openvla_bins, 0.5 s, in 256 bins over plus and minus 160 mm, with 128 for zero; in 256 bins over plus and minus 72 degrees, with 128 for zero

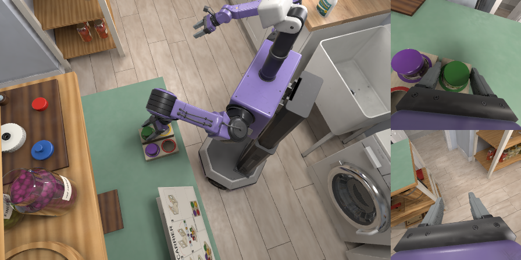R 3 -590 1455, -80 24 55, -2 -93 37, 60. L -253 11 1275, -73 50 47, -38 -86 33, 69. Base. Camera 2039, 3 -37 -93

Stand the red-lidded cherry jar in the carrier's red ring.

128 128 128 128 128 128 162 115 136 61 128 125 125 196 128 128 128
